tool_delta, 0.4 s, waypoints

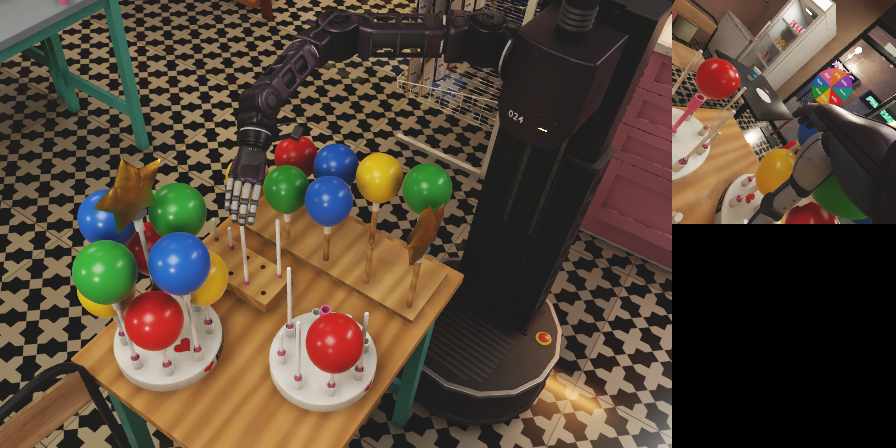R -117 897 849, -9 93 -36, -3 -37 -93, 81, tips 13 -28 92, 18 107 92, 3 107 94, -11 107 91, -25 103 73. Base. Camera 1204, 3 74 67, 100 -4 0

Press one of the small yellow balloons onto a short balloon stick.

R449362478499503491499t500499500i500500500m500500500r500500500l500500500
